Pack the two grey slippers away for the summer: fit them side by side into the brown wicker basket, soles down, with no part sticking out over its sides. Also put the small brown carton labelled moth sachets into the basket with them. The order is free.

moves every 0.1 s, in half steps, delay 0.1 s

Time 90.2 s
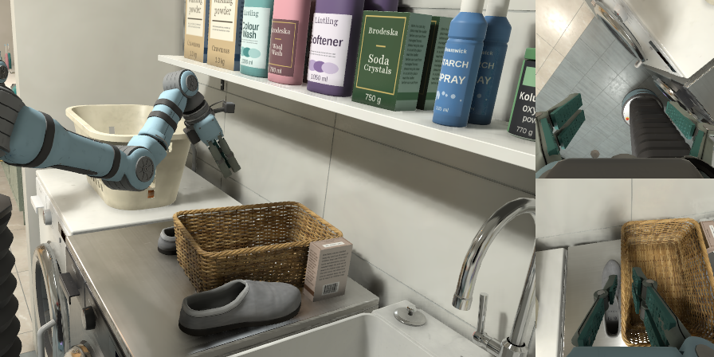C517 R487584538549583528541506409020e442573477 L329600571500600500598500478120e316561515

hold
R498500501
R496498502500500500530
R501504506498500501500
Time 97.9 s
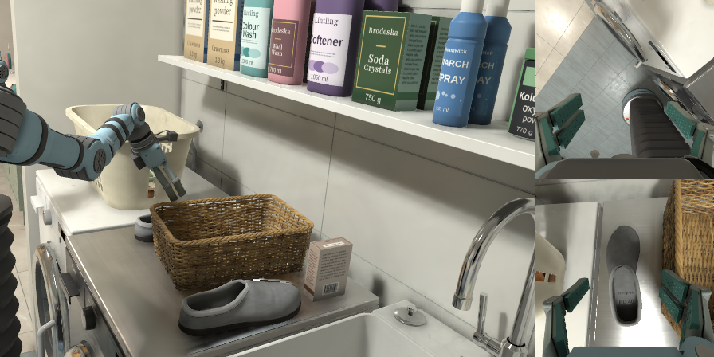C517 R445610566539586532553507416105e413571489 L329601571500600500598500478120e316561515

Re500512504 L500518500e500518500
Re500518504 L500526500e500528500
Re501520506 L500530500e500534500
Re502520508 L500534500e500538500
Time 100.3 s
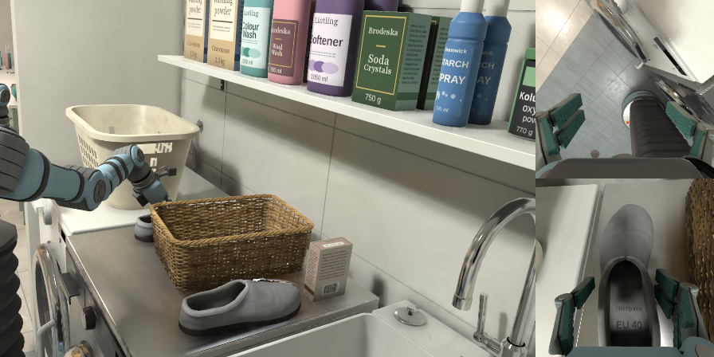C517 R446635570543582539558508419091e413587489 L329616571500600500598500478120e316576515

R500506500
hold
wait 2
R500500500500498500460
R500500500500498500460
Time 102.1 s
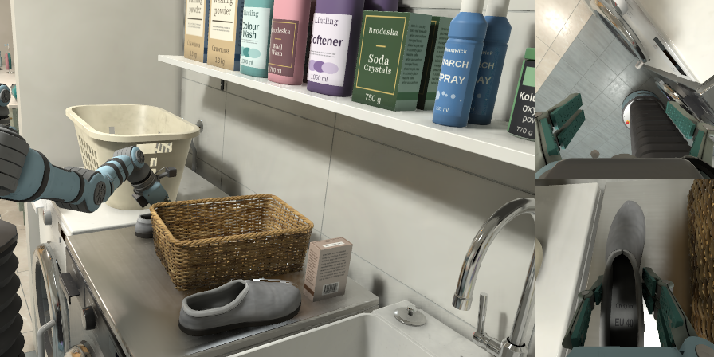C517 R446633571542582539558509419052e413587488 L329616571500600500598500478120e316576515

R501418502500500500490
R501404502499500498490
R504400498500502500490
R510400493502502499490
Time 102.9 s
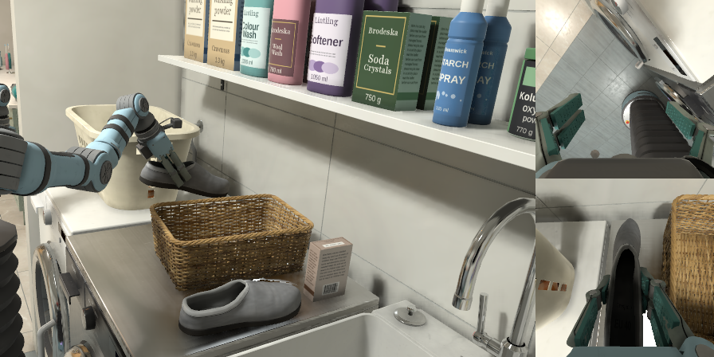C517 R451598568542582539557510418038e417577492 L329616571500600500598500478120e316576515

R512486492500502500490
R507490496500502500490
R504494498499500498490
R501498497499500498490
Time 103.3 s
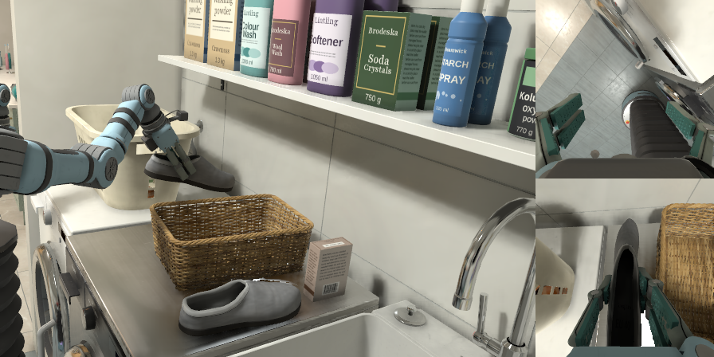C517 R453595567542582539556510418035e418576492 L329616571500600500598500478120e316576515

hold
R499498498502500499500
R500498500
hold
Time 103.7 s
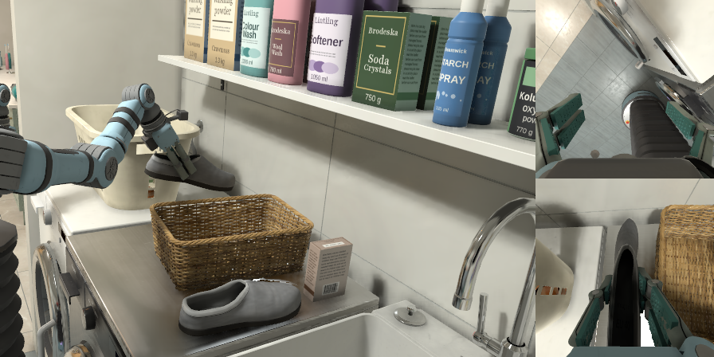C517 R453595566542582539556510418034e418576492 L329616571500600500598500478120e316576515

R499492498501500497500
R497480495502500495500
R505466482503500487500
R522452463505502479500
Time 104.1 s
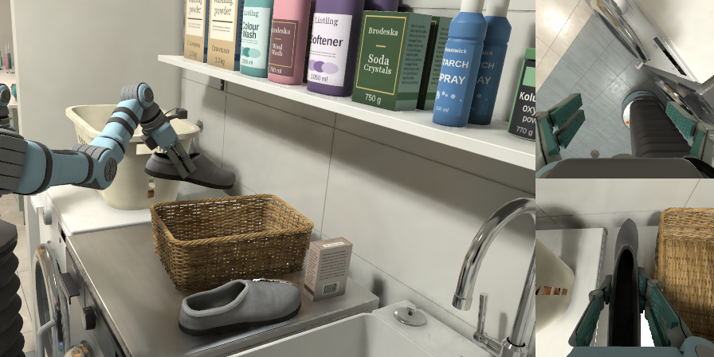C517 R453592566545580540556509418033e417577492 L329616571500600500598500478120e316576515

R542456441505506478500
R559472426500508482500
R570490416498508487500
R572504415497506490500
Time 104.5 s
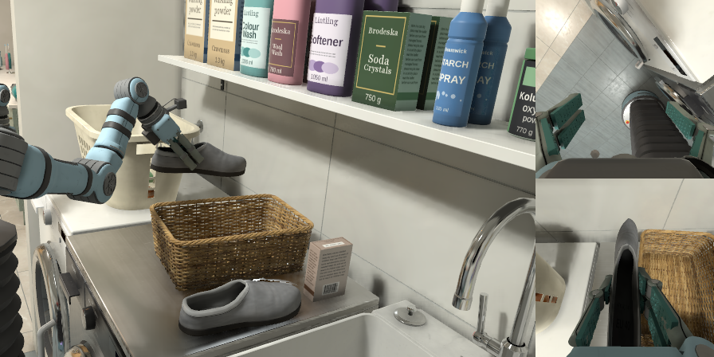C517 R462585553556572541555504417033e422587487 L329616571500600500598500478120e316576515

R569516414496506493500
R566526416495506494500
R560536419
R555546422495502498500
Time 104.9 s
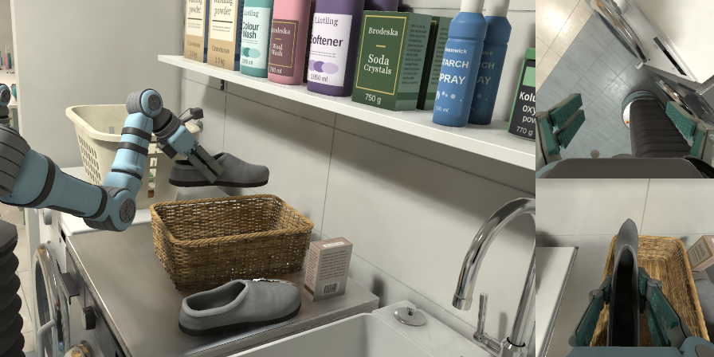C517 R476589535561570538553501415033e436597474 L329616571500600500598500478120e316576515

R549562429492500502500
R541578439488500508500
R531586455488500512500
R522588471491500513500
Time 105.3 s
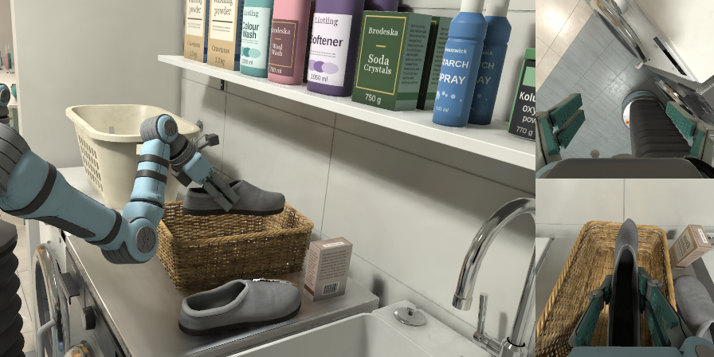C517 R486603521558574535553498415033e448603457 L329615571500600500598500478120e316576515

R514582484493502512500
R507568492495502509500
R504552496498500505500
R504542498499500503500
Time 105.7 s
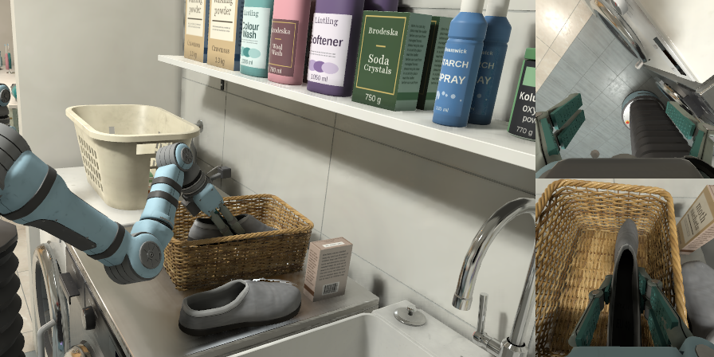C517 R489618518552580531553498415033e450606451 L329615571500600500598500478120e316576515

R502532499
R502530499500500500500
R502532499499500503500
R502530499499500503500
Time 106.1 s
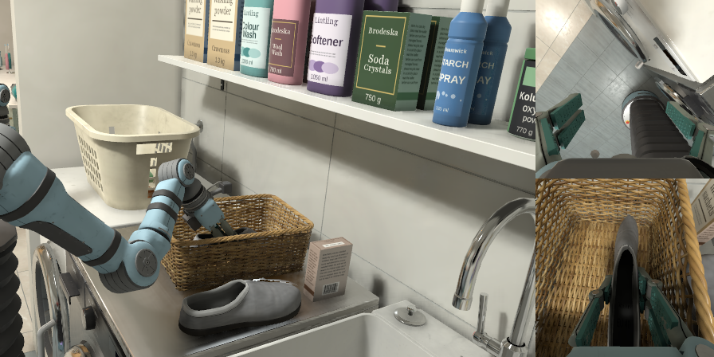C517 R490627518551580531553498415033e448608448 L329615571500600500598500478120e316576515

R502528499499500503500
R502522499
R500514500
R499512498
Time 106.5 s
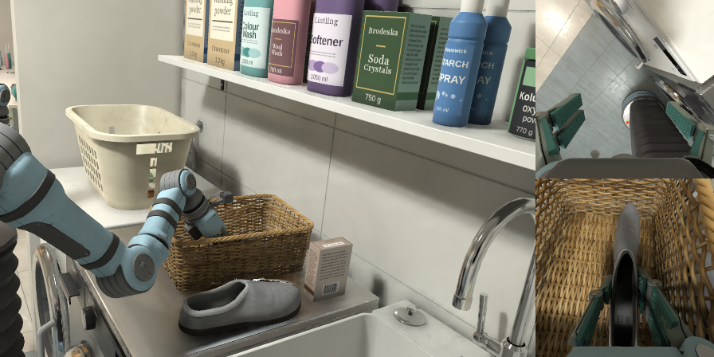C517 R490632518551581530553499415033e448609447 L329615571500600500598500478120e316576515

R499514498499500503540
R499514498499500503540
R502510499499500503540
R502504499501500502529
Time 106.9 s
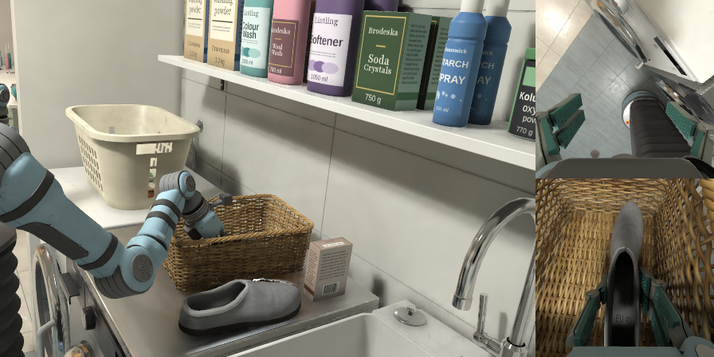C517 R490633518551581530553498415048e447610447 L329616571500600500598500478120e316576515

hold
R502498499500500500500
hold
hold
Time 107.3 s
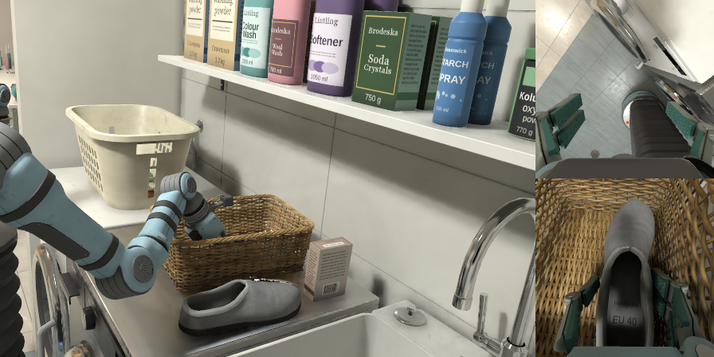C517 R490634518550581530553498415078e448610447 L329616571500600500598500478120e316576515

hold
R500490500e500494500 L500490500e500492500
R500476500e500478500 L499476498e500478500
R499460498e500462500 L499460498e500462500
R499448498e501454502 L499450498e500452500
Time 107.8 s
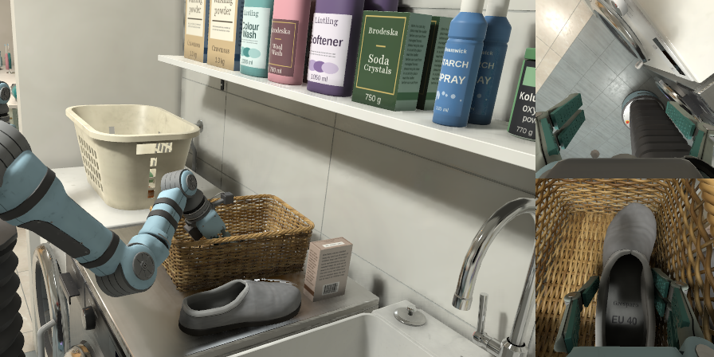C517 R490630518550581530553499415078e448605447 L329612571500600500598500478120e316571515

R499448498e501454502 L499448498e501452502
R500454500e501456502 L500454500e500454500
R500460500e500458500 L500460500e500458500
R500460500e500458500 L500460500e500458500
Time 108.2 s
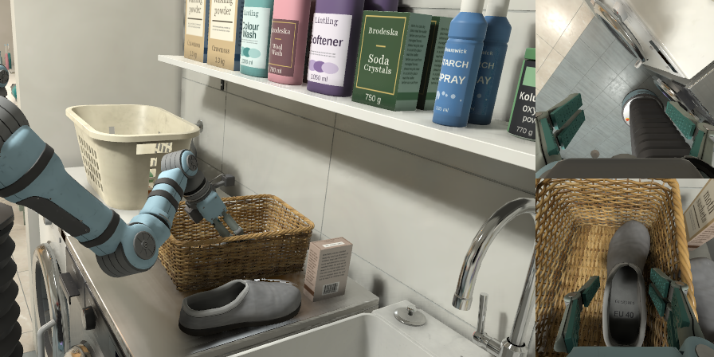C517 R490620518550581530553499415078e448598447 L329602571500600500598500478120e316564515

R500458500e500458500 L500458500e500458500
R500464500e497460499 L500464500e500460500
R499480498e496470496 L499480498e499472498
hold
